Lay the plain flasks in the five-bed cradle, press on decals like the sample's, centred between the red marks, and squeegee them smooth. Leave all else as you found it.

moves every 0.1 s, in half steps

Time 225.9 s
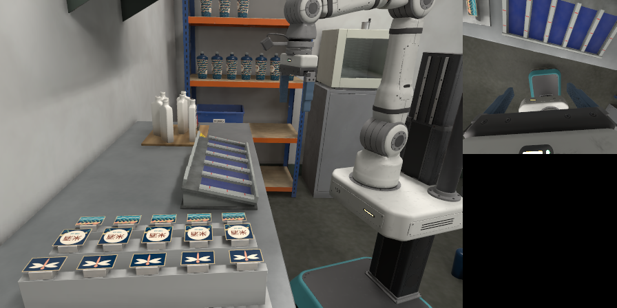C520 R541540452500600500469500595110e625470489

R500500500500500500460
R498498510500502502460
R492494524500504506460
R484490548500510510500
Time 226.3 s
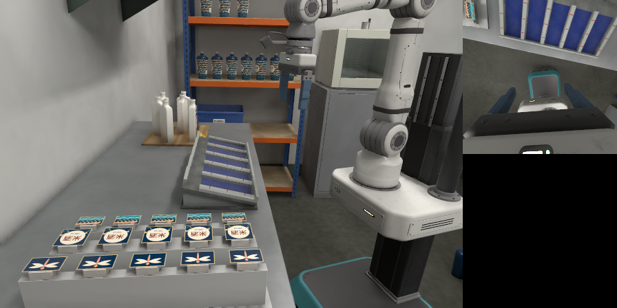C520 R540539455497600500471499596096e626470490

R474486572500516516469
R466482590502518520500
R464478598502520524500
R464478602502520524500
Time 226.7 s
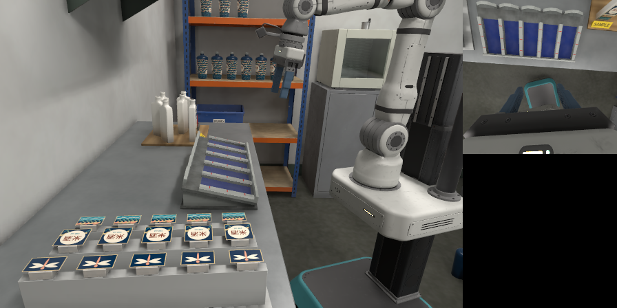C520 R533535475482598502485496599069e633470491

R464478604502520524500
R462478604502522524500
R462478604502522524500
R464478604502522524500
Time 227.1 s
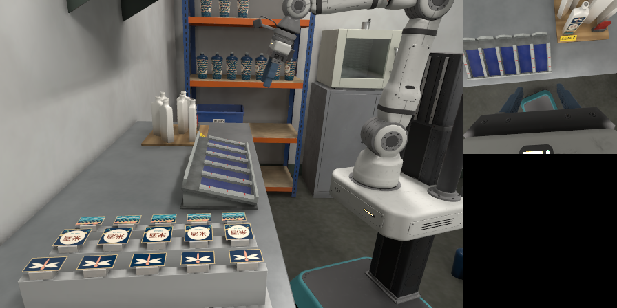C520 R526530497466594506502494600069e637471489

R464478604502522524500
R464478604502520526500
R462476606502520526500
R464476606502522524500
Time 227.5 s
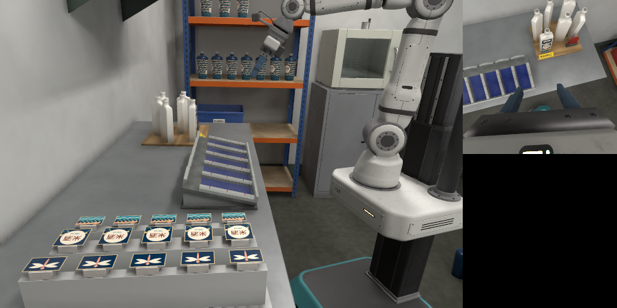C520 R518525519451586513518495598069e636471487

R462478606502522524500
R464478602502522524500
R468478596502520522500
R474482578502516518500
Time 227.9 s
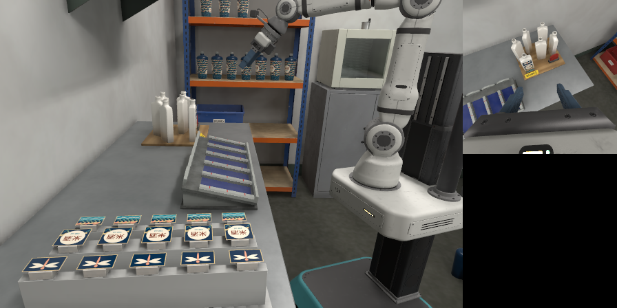C520 R511521540441577522533499594069e630470487

R480488556502512514500
R488492532
hold
hold
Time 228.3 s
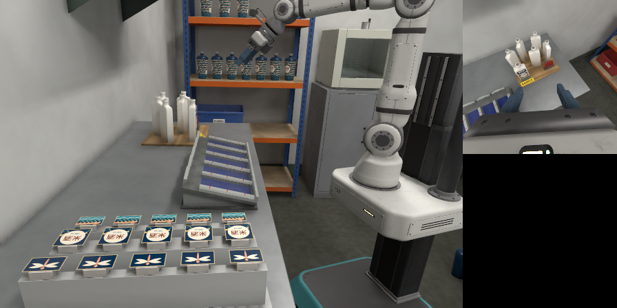C520 R509520546438575525536500593069e627470489

hold
hold
B500500502
B500500509
B500500519
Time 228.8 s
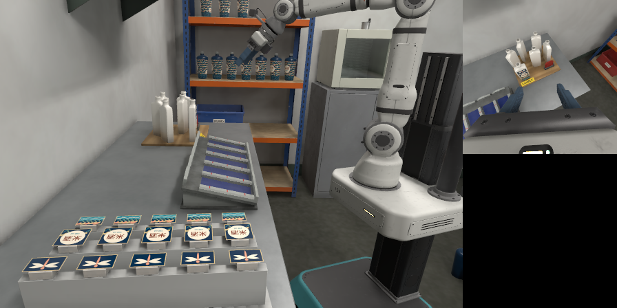C520 R509520545438574524536500593069e627470488

B500500532
R500500498 B500500544
B500500556
R500500498 B500500567
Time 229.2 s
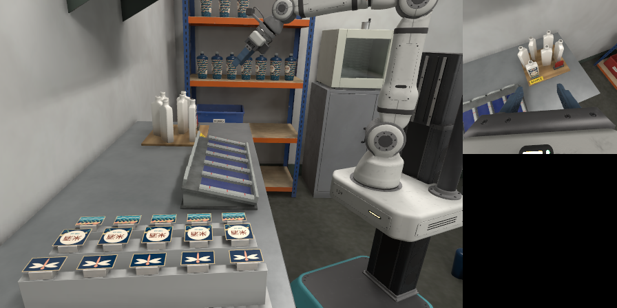C520 R505520533436574519527500596069e628470488

R500500498 B500500578
B500500587
R498500498 B500500595
B501501602
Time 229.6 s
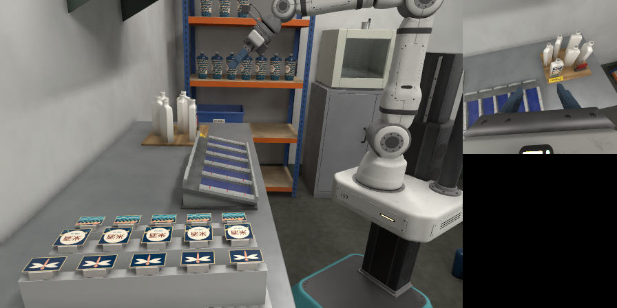C520 R500520508434574507510500600069e629470486

B501501609
B500500613
R501500503 B500500616
B501502617
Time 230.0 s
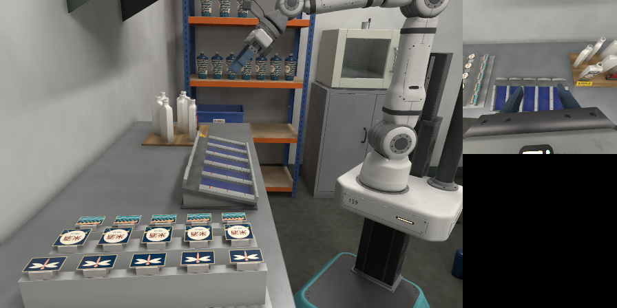C520 R501520474434574491486499599069e631470483

B499500617
B500501617
B502503611
B499499603
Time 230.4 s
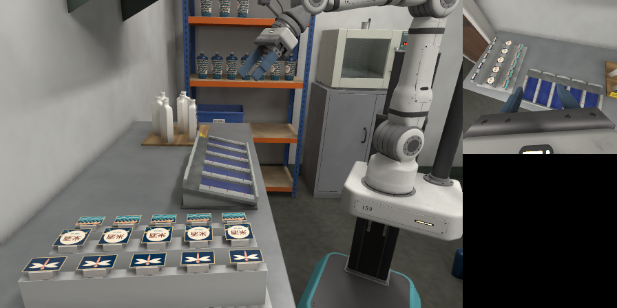C520 R510520439438575475461499592069e634470481

R495500514497500500500 B499501598
B501504588
B499500578
R491500515 B499501571
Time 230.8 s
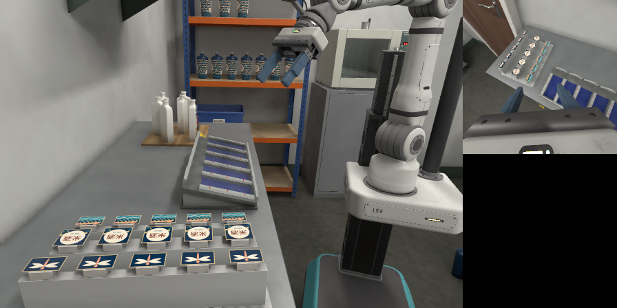C520 R522520417445574462444500583069e636470481

B500503562
R502500496 B499502553
B499503545
B499503534
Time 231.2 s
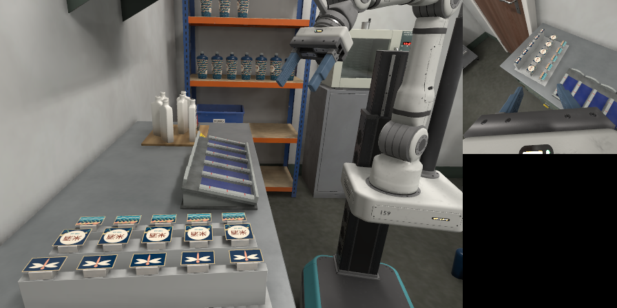C520 R532520404449574457435500576069e638470481

R500500500
B505503514
R500500500 B514503509
B524502503
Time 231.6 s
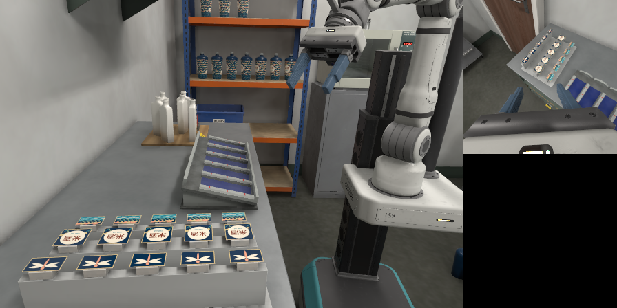C520 R535520396451574454432500574069e638470478

B534502496
B542501493
B547500491
B548500491
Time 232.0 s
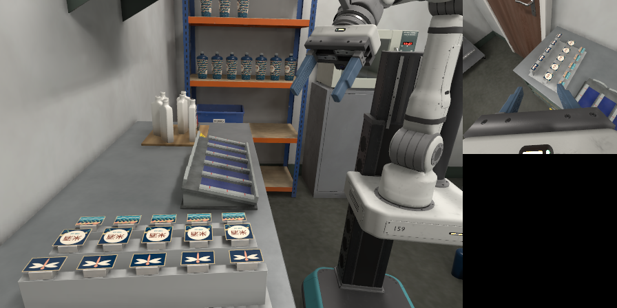C520 R533520377451574454432500573069e636470461

B547499492
B543499492
B536499492
B527499492
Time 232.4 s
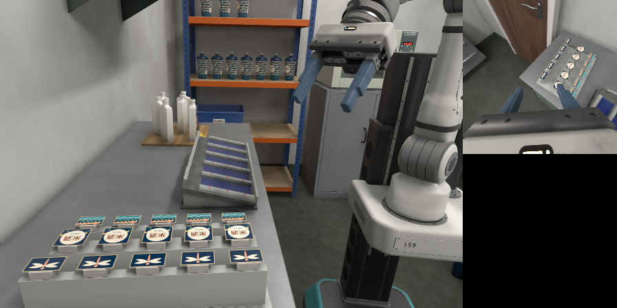C520 R531520360451574454432500573069e634470443

B516499492
B506499491
R500498504 B502499487
B502498481
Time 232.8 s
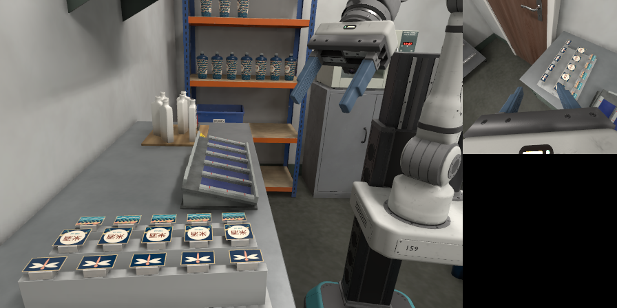C520 R529519359450574455433500574069e633470438

B503498473
R498502501500502500500 B504498463
B505498453
B506498443
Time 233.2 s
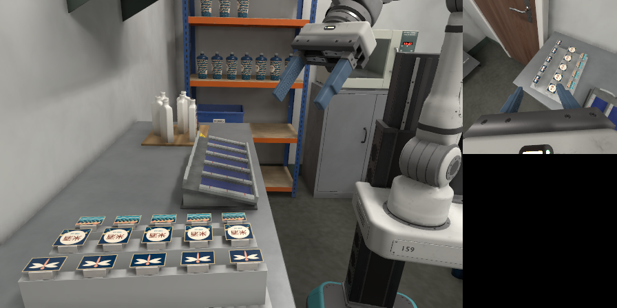C520 R522520365447574459439500580069e632470437

B508498434
B509497426
R498500501 B510497417
B511497410
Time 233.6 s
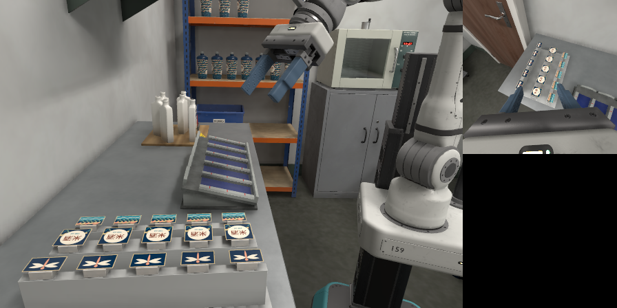C520 R509520380441574468453500588069e629470433

B512497404
R497500500 B512496397
B512497391
B513495386
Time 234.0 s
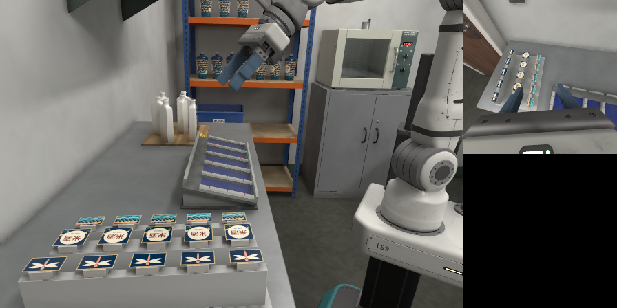C520 R495519405435574482474500596069e624470430

B514494388
B512497392
B513495390
R496502503 B515492396
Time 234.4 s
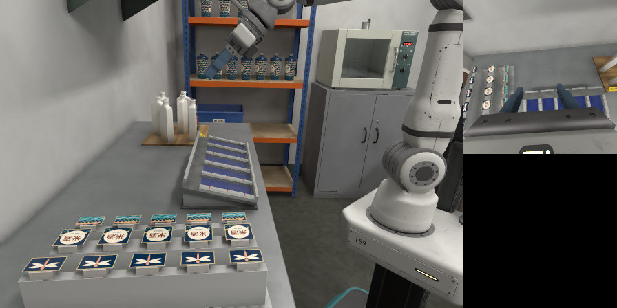C520 R484520439433574500501500600069e616470427

B511497403
B512495403
B513491408
B510496414
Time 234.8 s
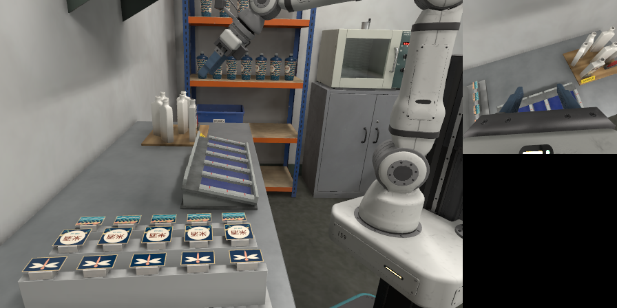C520 R484521470436575517526500597069e609470426

B510493416
B512490426
B507494435
R512490490 B506493436
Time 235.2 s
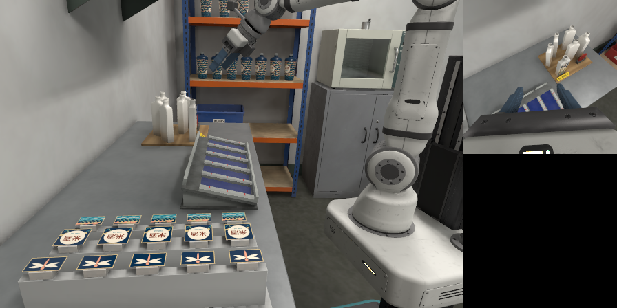C520 R492519494440574531545500589069e603470426

B507490443
B505492448
R505494493 B503492454
B502490461
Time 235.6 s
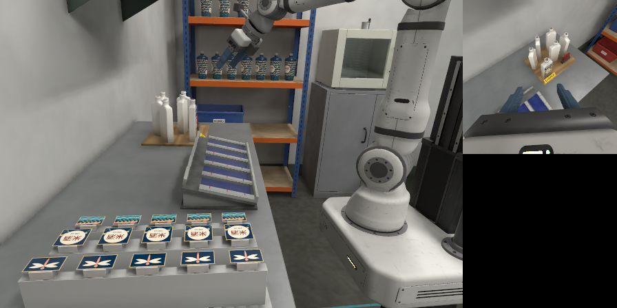C520 R496520508444574537556500583069e599470427

B501490464
B500490471
B500490481
B502490487
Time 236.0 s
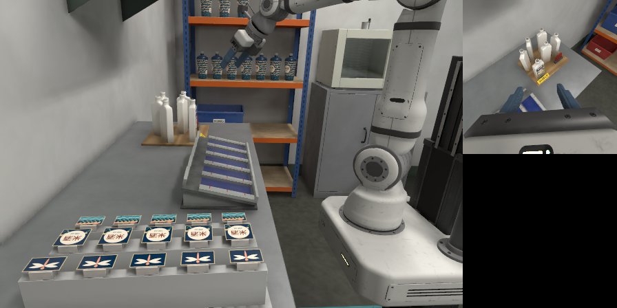C520 R499520515446574540560500580069e598470428

R499500496 B511490492
B522490497
B528492509
B526493517
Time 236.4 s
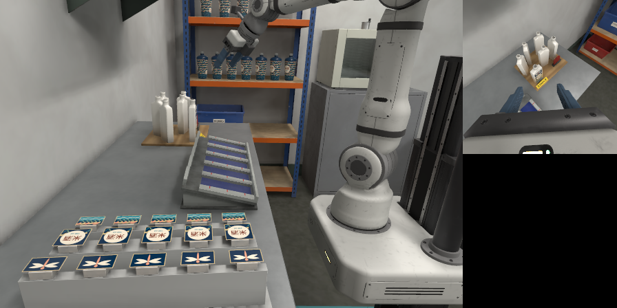C520 R493520519448574542563500577069e590470429

B516493518
R503498501
hold
hold
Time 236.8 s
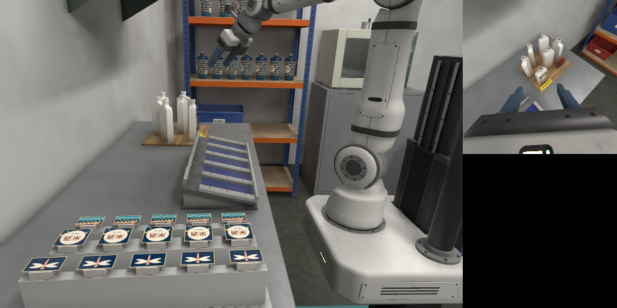C520 R489520517447574541562500579069e586470429

hold
hold
hold
R501500502500498500500 B500500500
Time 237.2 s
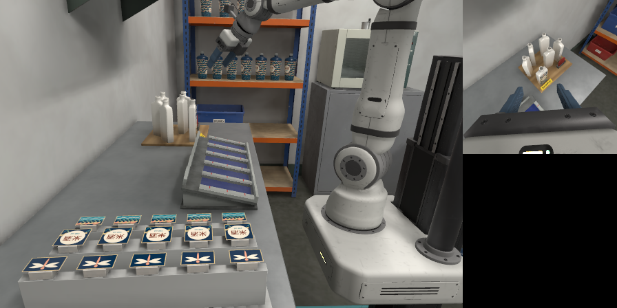C520 R488520517447574541561500579069e586470429

R494506516500492500500
R487514533500484500500
R475528557500474500500
R465538573500466500500
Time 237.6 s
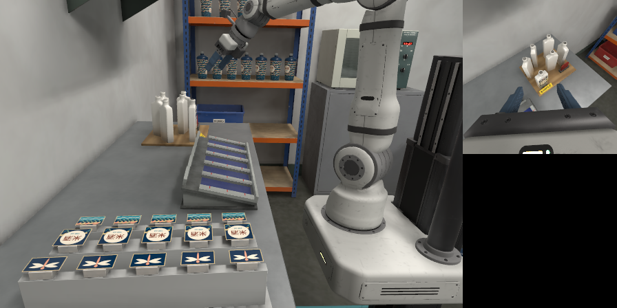C520 R485524525442574533549500587069e580470435

R457550577500470500500
R456554573500476500500
R454558565500480500500
R454560565501484502500
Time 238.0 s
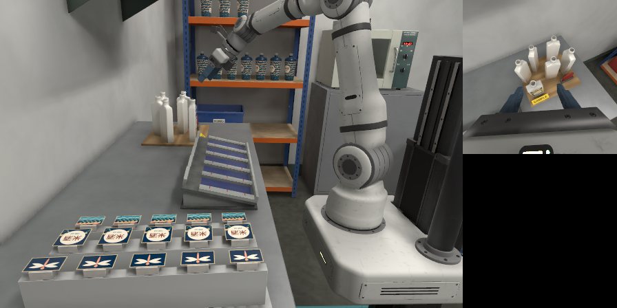C520 R475536541437575521533500595069e567474453

R454562563501486502500
R453560561500486500500
R455558561500486500500
R460552555501488502500
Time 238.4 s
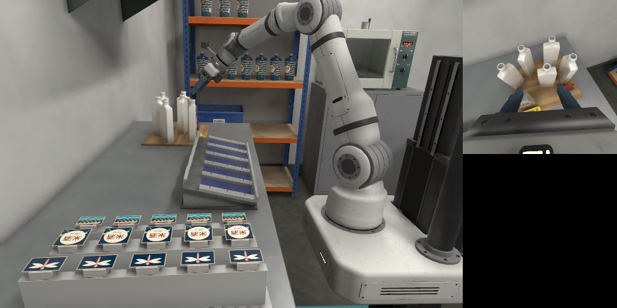C520 R465549554435575514522501597069e556483470

R470540542501492502500
R480526526502496499500
R491512513502498499500
R497502503
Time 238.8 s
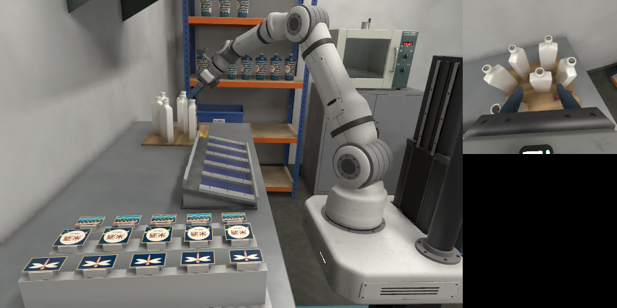C520 R461553559434574513519500598069e551489478

hold
hold
R494508502
R487520506
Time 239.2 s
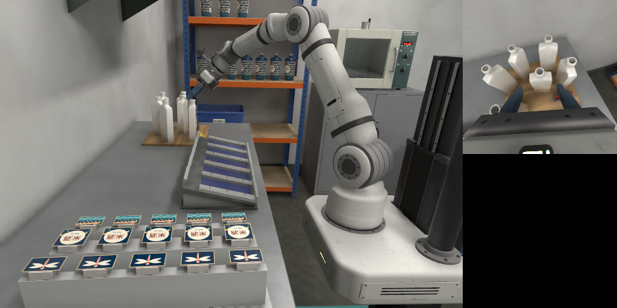C520 R460555560434574513519500598069e550489478

R476532509
R469538509
R471536506
R476528505
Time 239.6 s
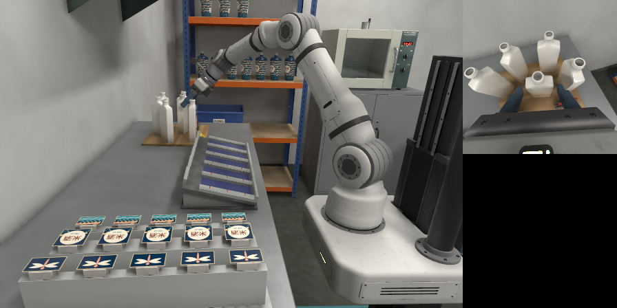C520 R454562561434574513519500598069e546493482

R486516502
R492510502
R496504501
hold
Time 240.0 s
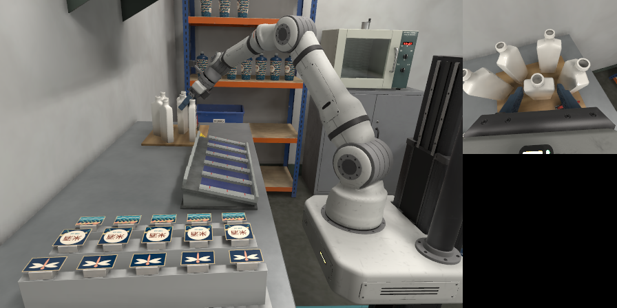C520 R453564562434574513519500598069e544495483

R500498500500500500460
R500498500500500500460
R500500500500500500460
R500500500500500500460
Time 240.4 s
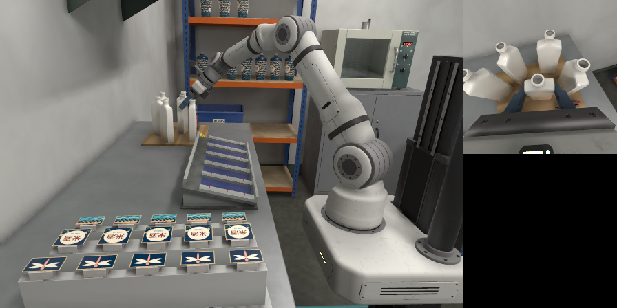C520 R453564562434574513519500598058e544495483

R500500500500500500460
R500500500500500500490
R500500500500500500490
R500500500500500500490
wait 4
R504492499
R510486499499500498500
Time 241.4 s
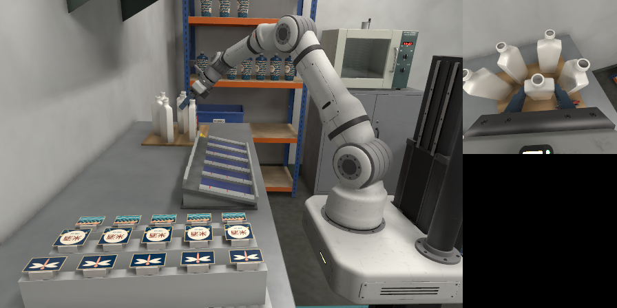C520 R453563562435575513519500598058e544495483

R530478496498498494500
R551476490499498490500
R577476486499498484500
R591480478498496478500
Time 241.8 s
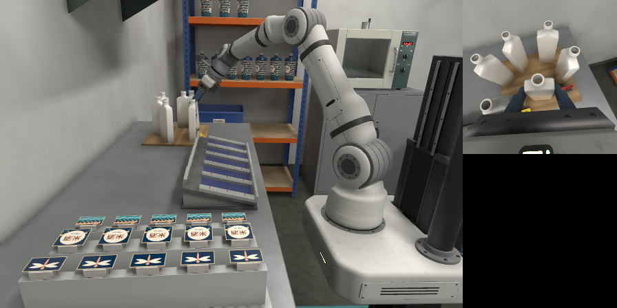C520 R466559559442581511517499598058e549490479

R588488465496496472500
R574494448496496466500
R551496423497494459500
R531498406498494455500
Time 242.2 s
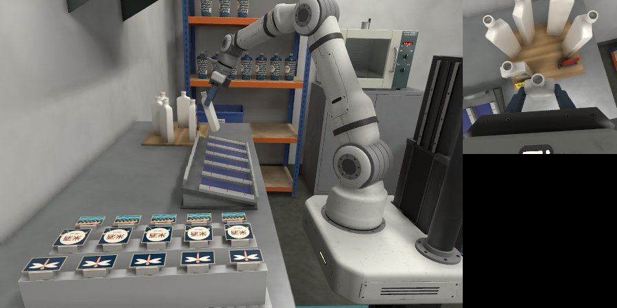C520 R480558546465593507514497599058e554484471

R520500396497494453500
R517502391495494452500
R517502391495494452500
R514502390497494453500
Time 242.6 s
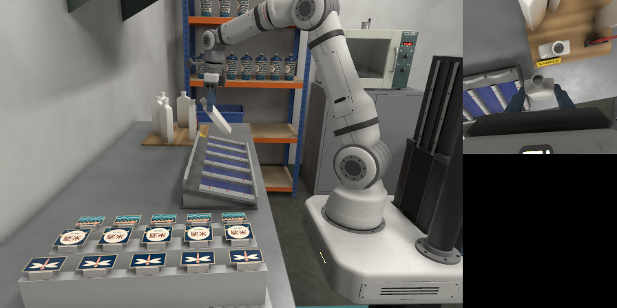C520 R484559523499600504509496600058e551481461

R514502390496494457500
R512506390495494462500
R511510393497496468500
R511512393497496474500
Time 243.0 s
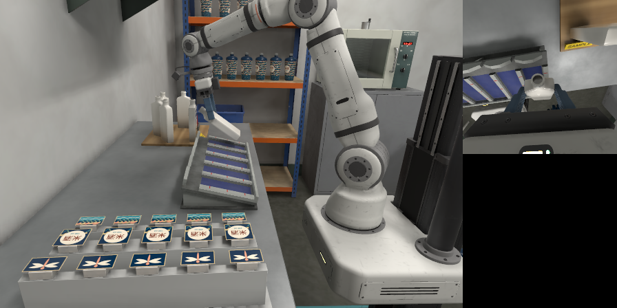C520 R486560501525597502504497600058e548480453

R511514393497496476500
R511514393497496476500
R509514391497496476500
R509514393497498476500
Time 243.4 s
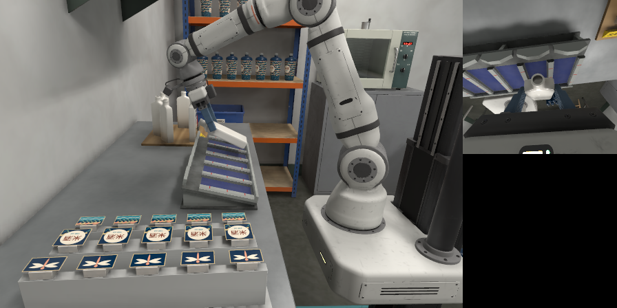C520 R488563478541591502501498600058e546479446

R509518400497498476500
R506522411497498476500
R502530435496498480500
R499534461498498484500
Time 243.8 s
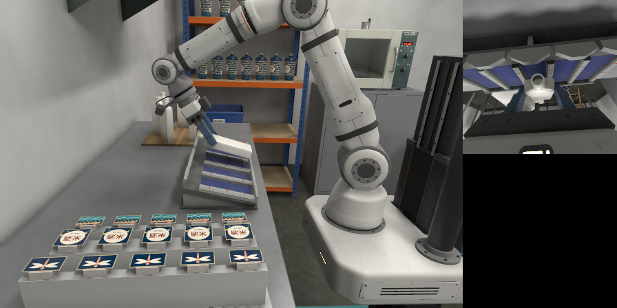C520 R489569462554584501499499600058e540481441

R499530482499498488500
R498522492498498492500
R498510499499500496500
hold
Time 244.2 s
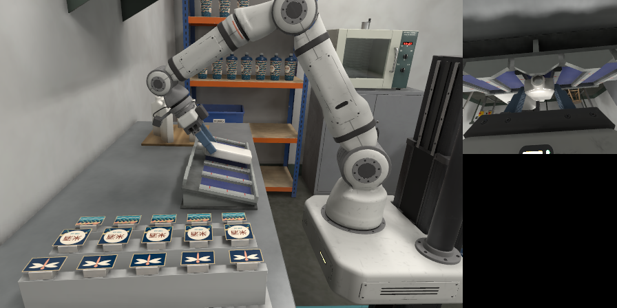C520 R489573460558581501499500600058e535484441

hold
hold
R500502500499500498500
R500506500
R498508499
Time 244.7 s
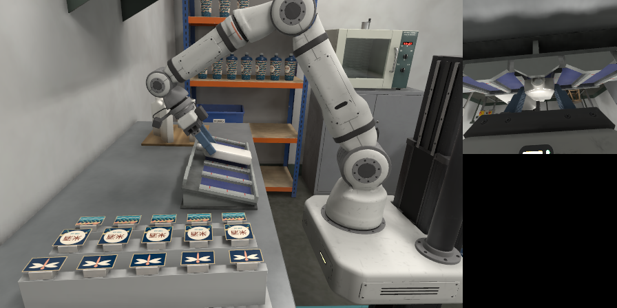C520 R489574460559581500499500600058e534484441

R499508498
R500508500
R500510500
R500510500
